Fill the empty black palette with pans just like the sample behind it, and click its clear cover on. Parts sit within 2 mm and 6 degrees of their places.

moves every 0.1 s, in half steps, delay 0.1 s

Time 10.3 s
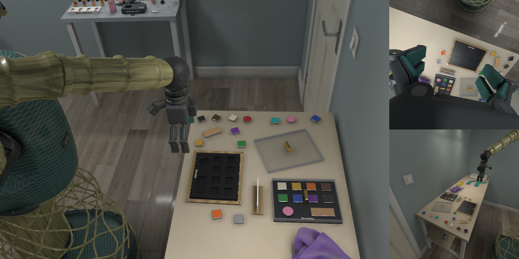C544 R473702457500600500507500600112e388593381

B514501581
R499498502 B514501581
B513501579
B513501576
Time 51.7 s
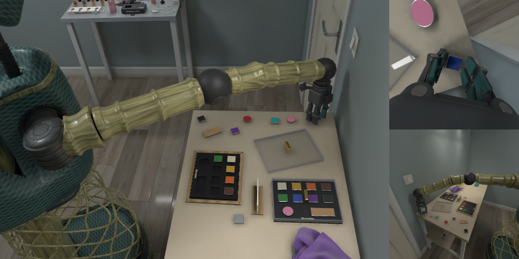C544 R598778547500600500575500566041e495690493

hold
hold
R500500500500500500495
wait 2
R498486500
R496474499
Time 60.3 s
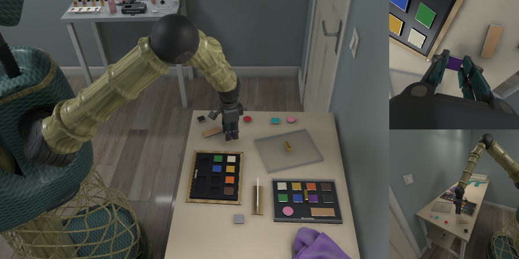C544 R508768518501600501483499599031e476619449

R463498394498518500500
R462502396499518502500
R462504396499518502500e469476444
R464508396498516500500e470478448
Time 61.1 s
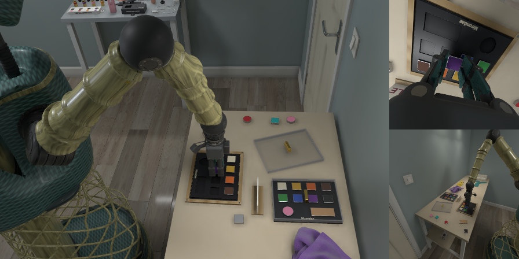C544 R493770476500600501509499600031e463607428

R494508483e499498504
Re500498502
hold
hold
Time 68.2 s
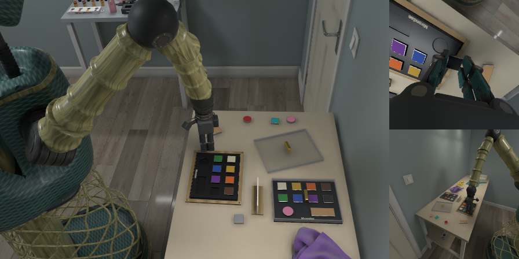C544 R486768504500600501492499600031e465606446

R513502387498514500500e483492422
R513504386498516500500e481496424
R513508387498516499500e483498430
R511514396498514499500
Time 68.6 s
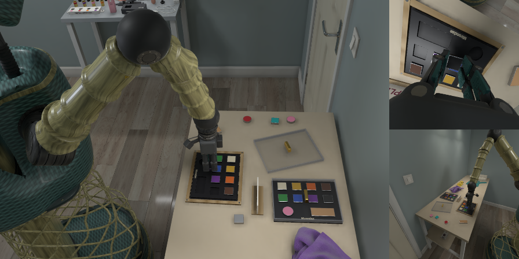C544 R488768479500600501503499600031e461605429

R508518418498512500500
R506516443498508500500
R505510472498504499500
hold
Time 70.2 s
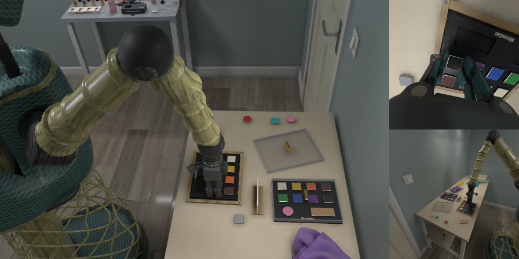C544 R491777460500600500512500599036e463608421

hold
hold
R498488500
R500474506500498500508
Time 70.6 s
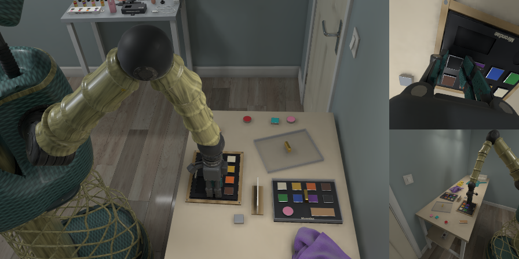C544 R491776460500600500512500599036e463608421

R499470531500494500500
R499476560500490500500
R499482587500486500500e510498541
R500488601500482500500
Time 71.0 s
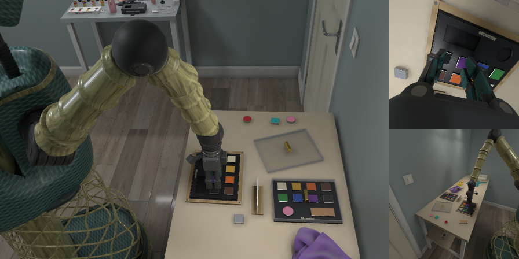C544 R491771469500600500507500600044e460606422

R499492605500482500500
R500496607502482500500e524512562
R498498608502482500500e524516556
R500498607502482500500
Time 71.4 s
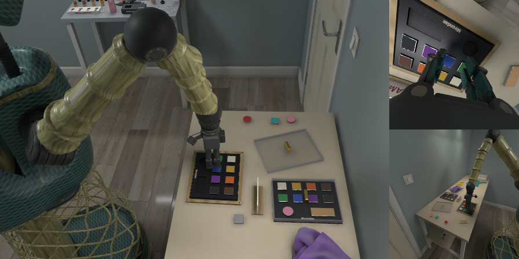C544 R491769491500600499493501600044e464607436

R500500607500482502500
R500502609502482501500
R500504607502482500500e522524563
R501506603502482500500e520526563
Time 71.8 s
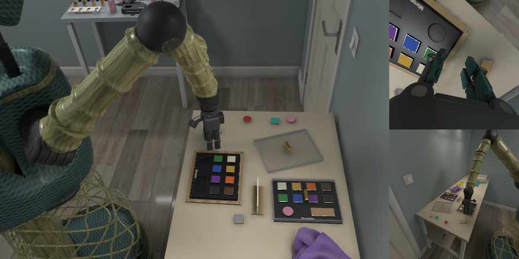C544 R490770514500600499480500598044e469611450

R501510595502482500500e519528559
R499514581502482500500e517528551
R500514558502486500500e514524538
R501512537502490500500e510518524
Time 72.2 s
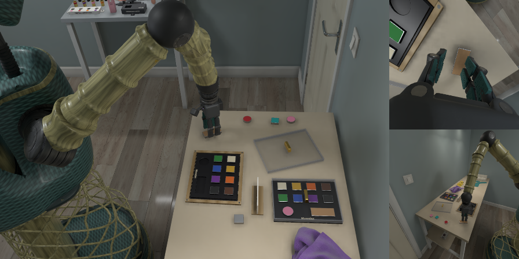C544 R490772534500600500467500594044e473616463

R500506516e506510509
hold
hold
R500498500500500500500
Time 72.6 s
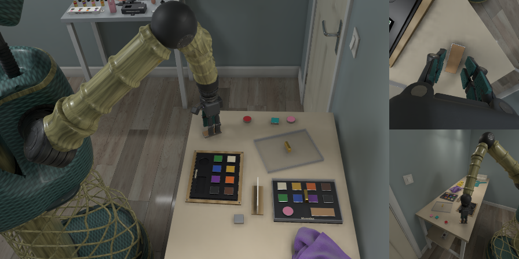C544 R490773537500600500464500593044e474619467

hold
R500506500
R500518500
R500524500500498500500
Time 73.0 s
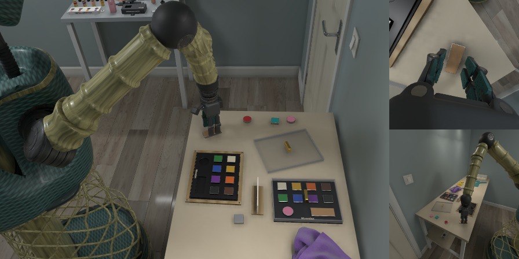C544 R490774537500600500464500593044e475619467

R500522500
R498514500
R498506500
hold
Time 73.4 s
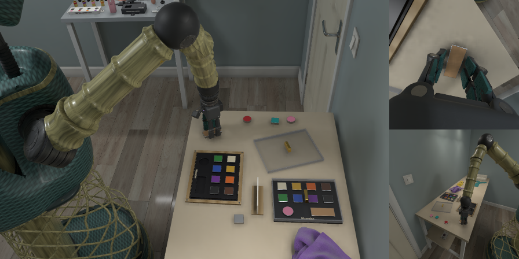C544 R490778537500600500464500593044e476621470

R500500500500500500483
hold
hold
hold
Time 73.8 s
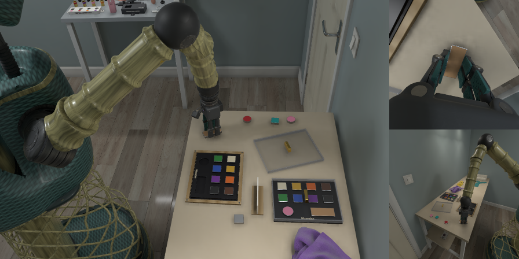C544 R490778537500600500464500593031e476621470

hold
R500498500500500500495
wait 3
R500486500
R499472496
R495464481500490500500
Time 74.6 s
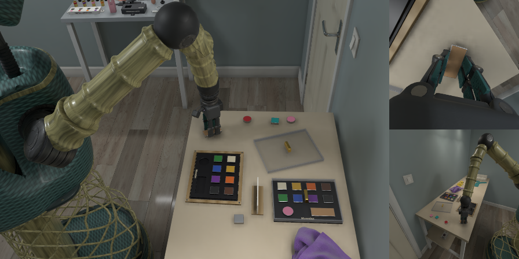C544 R490776537500600500463500593031e475621469

R490466461500480500500e495482439
R489472439500472500500e497484420
R487478423500466500500e495486413
R484484418500464500500e492490411
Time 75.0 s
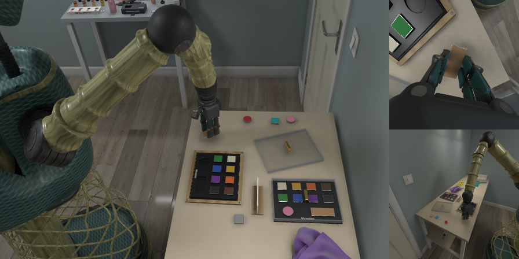C544 R489770527500600501449500586031e474617457

R484490418498464500500e493494413
R484494418498466500500e493500413
R485496415498466500500
R483500414498464500500
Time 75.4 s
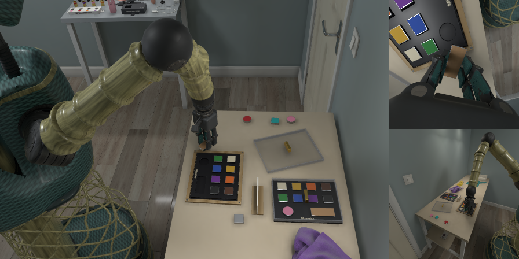C544 R485768509500600501428500570031e472615438

R484500418498464500500
R484502419500466500500e484510409
R485504417500466500500e481514406
R485506415498466500500e478514411
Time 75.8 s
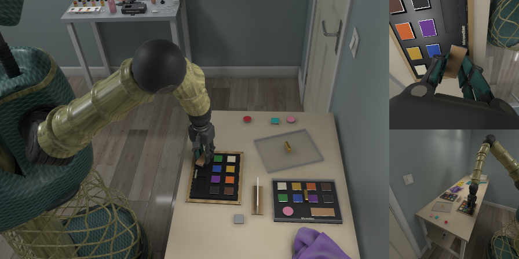C544 R482768491500600501413500549031e469616419

R484506418498466500500
R486510427498464500500
R488514437498466500500
R493514456498472500500
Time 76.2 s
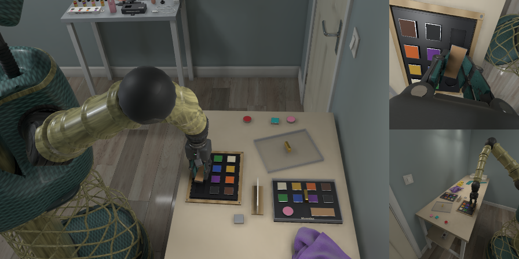C544 R479770474500600501403500524031e464619400

R496510474500480500500e494510475
R497504488e497506486
Re499502496
R498500500498500499500
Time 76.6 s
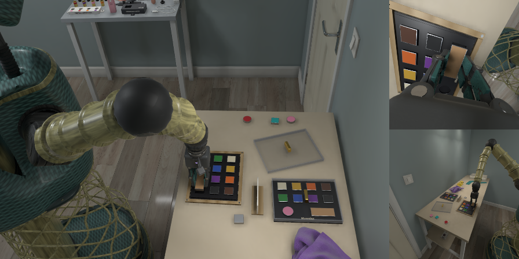C544 R479772468500600501401500512031e462622393

hold
R498500500500500500500
R500498500
hold
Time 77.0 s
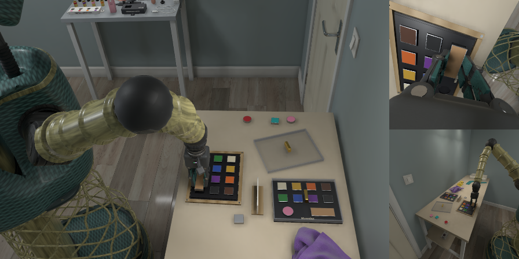C544 R478772468500600500401500512031e462621394

R500500502
R498508500
R498516499
R500520500500498500500e514514505
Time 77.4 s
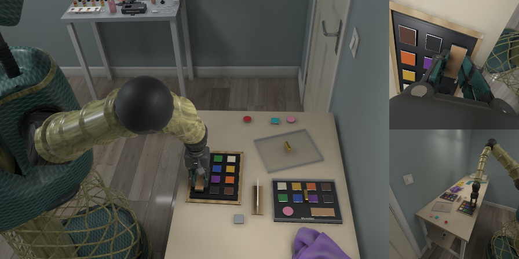C544 R478773468500600500401500513031e463621394

R500520500500498500510
R498512500500500500505
hold
hold
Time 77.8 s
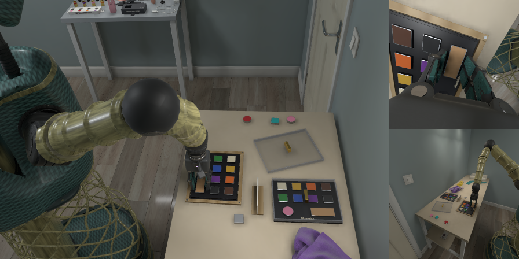C544 R478777468500600500401500512037e465624396

R500500500
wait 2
R500488500
R503476505500502500512
R524470521500510500500e495490503
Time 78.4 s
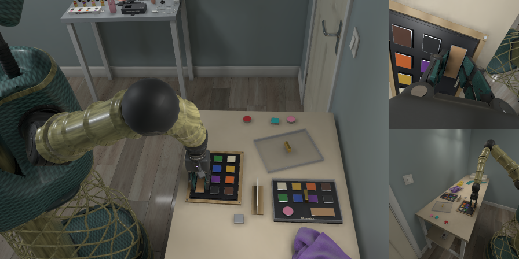C544 R478776468500600500401500512036e464623395

R548472542500520500500e510496522
R573480560500528500500e526500545
R583488570500532500500e536506561
R588492573500534500500e539510566
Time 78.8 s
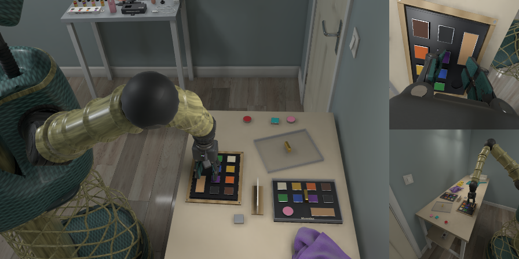C544 R488770476500600500403500525048e466622400

R588496573500534500500e540514568
R589498575500536498500e538516571
R589500575500536498500e536518571
R588500573501534498500e534520572
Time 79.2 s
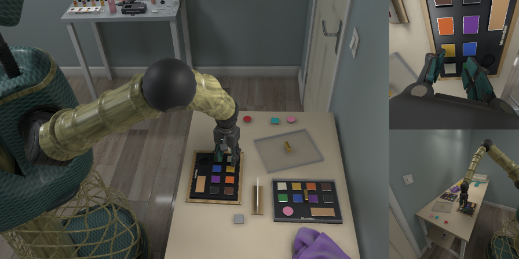C544 R507769492499600500413500549048e475625415

R588498573501534498500e532522572
R589498575501534498500e531524577
R589500575500534500500e531528575
R588500573500534498500e529532575
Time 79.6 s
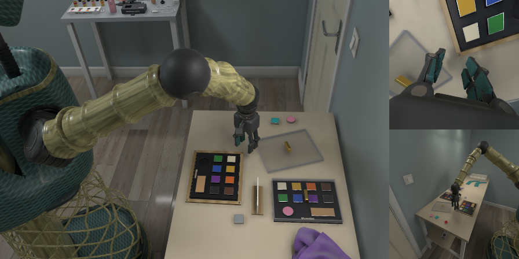C544 R525769508500600500428500569048e482630431

R590500572501534498500
R590500572501534498500
R588500573500534498500
R588502573500534498500e522548579
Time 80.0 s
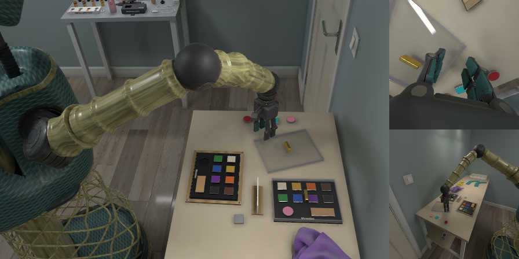C544 R544769524499600500448499585048e488637448

R590504572501534498500e521556577
R587508569501536496500e518560580
R583512568499534496500e514566581
R565514554500526498500
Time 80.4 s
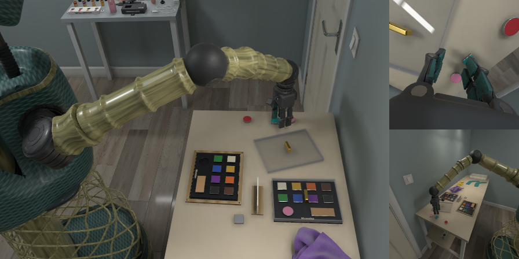C544 R563770539499600500471500596048e492649465

R546516536500520498500
R524510515
R507502504
R502498500501500498500
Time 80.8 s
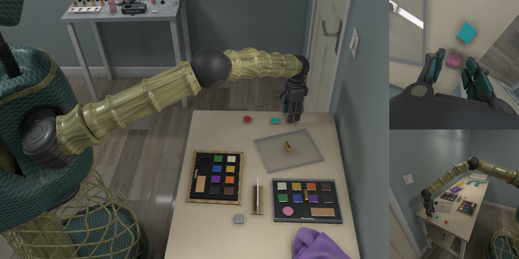C544 R573773548499600500486500599048e494660477

hold
R500502498
R498510499
R498518499
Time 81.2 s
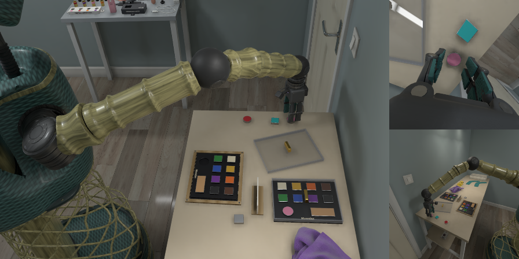C544 R573774548500600500486500599048e494660476

R498522500
R500520500
R500510500
hold
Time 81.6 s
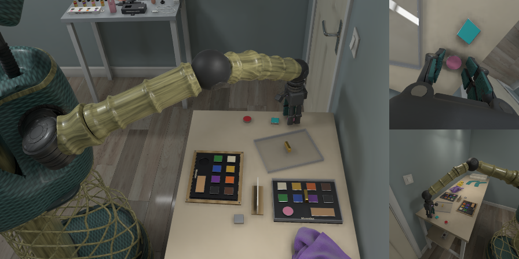C544 R573778548500600500486500599048e495662477

R500498500500500500482
R500500500
hold
hold
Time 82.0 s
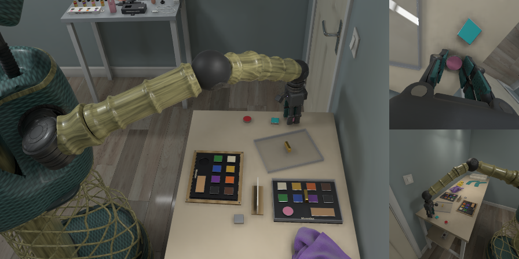C544 R573778548500600500486500599034e495662477

hold
R498500500500500500495
hold
hold
R500486500
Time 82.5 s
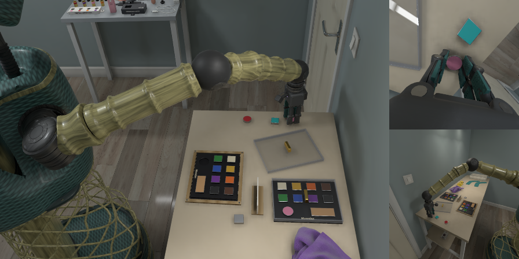C544 R573778548500600500486500599033e495662477

R496472499500502500500
R474462486500506500500
R448460472500508500500
R424464459500512500500e477416448
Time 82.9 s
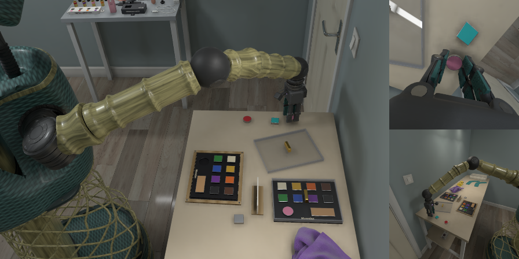C544 R571774547500600500488500599033e493657475

R409474450498514500500e472416445
R402486444499516502500
R399492443499516502500
R398494445500514502500e466430463
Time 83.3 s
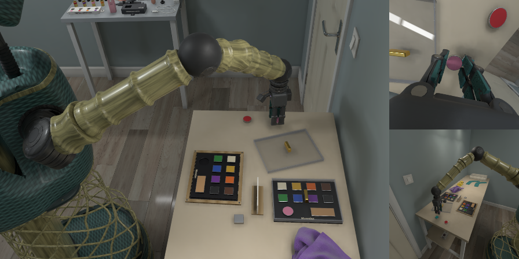C544 R553768537501600500498500600033e488639464

R398496445499514502500e465436466
R400500445499516502500e464440472
R400500445499516502500e460440479
R400498445498516500500e457440484
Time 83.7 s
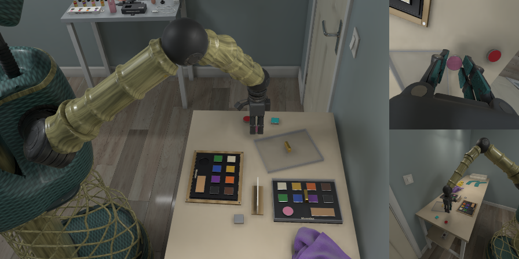C544 R532768525501600500509500600033e480624457

R400498445498516500500e456444490
R400500445500514502500
R400502445500514502500
R400504445499516502500
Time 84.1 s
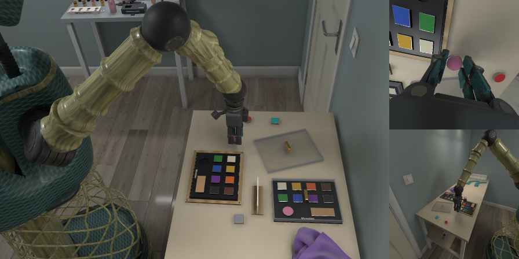C544 R511768512501600501520499598033e470612455

R402506446498516500500e457458519
R412510452498516500500
R423514457499514502500
R445516470499512502500
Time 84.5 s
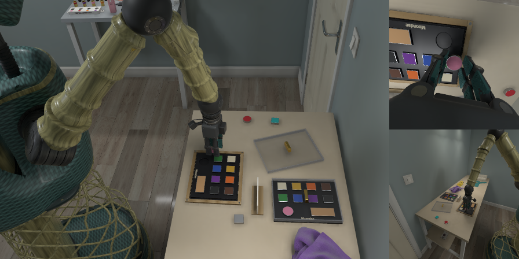C544 R490769501501600500531499595033e460602459

R467514482500508500500
R484508492500504500500
R495502497
hold
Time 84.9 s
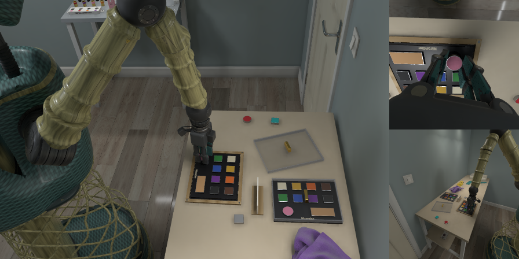C544 R482772496500600500537499593033e458601464

hold
R500508502
R500518502
R500522502
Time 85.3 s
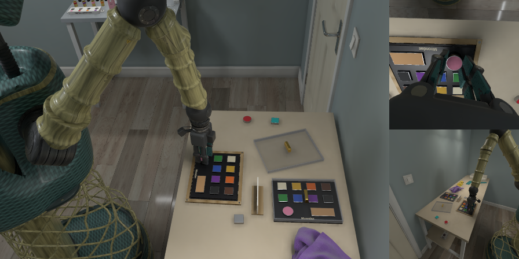C544 R482773496500600500537500593033e458601464

R500520502500500500510
R498512500500500500507
hold
R500500500
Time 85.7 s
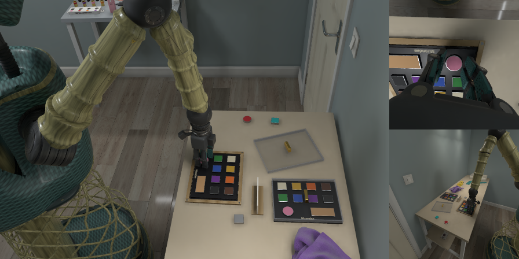C544 R482777496500600500537500593043e461604468

hold
hold
R500486500
R504472501500502500489
R525460502500512500500e488482453
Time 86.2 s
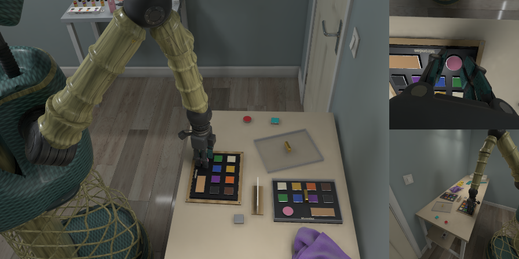C544 R482776496500600500537500593041e460603467

R551454506500522500500e494488444
R581460511500528500500e506500449
R600472512500534500500e518516465
R613482513500536500500e528526481
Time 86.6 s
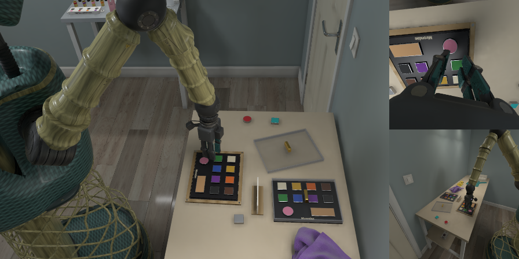C544 R492767497500600500550500587030e459601457

R614490513500536500500e534532496
R614496513500536500500e536536505
R613500513500536498500e536540514
R613500513500536498500e537542517
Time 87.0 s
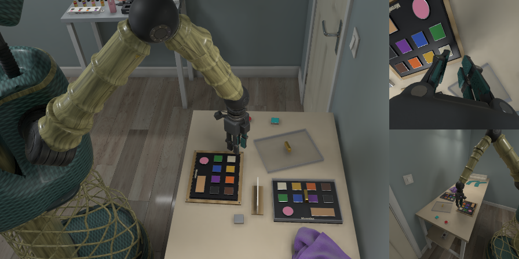C544 R517764500499600500571500570030e466607454

R614500513500536498500e538544521
R615500515500536498500e537548526
R613502513500536498500e538550528
R604508513500536498500e536552530
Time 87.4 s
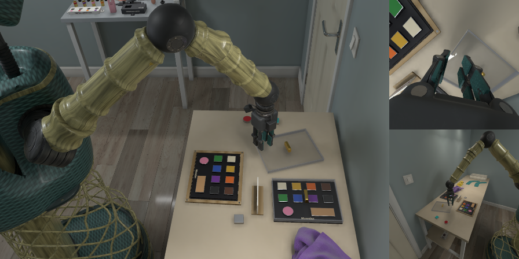C544 R541764503499600500587501549030e474617458

R589512511500534498500e532552531
R564518509500528498500e523542527
R541518506499520496500
R519510503499510496500
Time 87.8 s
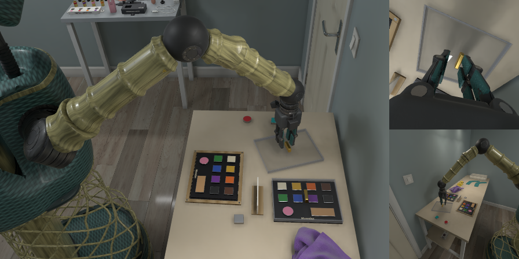C544 R560767505499600500597501526030e481628464

R504504501
hold
hold
hold
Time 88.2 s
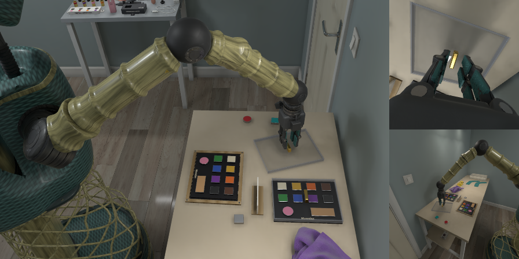C544 R563769505500600499598500521030e482630466

hold
R498498500
R498496500
hold
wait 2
